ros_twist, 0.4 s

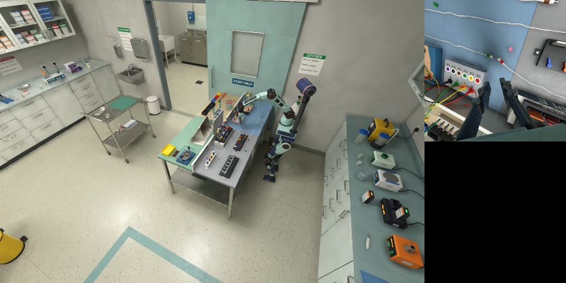R 572 142 992, 6 -28 -96, -49 83 -27, 28. Base. Camera 48 2000 2427, 32 -65 -69, -90 -43 -2

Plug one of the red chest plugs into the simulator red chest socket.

twist: {linear: {x: -0.045, y: -0.014, z: -0.046}, angular: {x: -0.28, y: 0.53, z: 0.41}}
gripper: {position: 0.028}
cmd_vel: {linear: {x: 0.000, y: 0.000}, angular: {z: 0.000}}
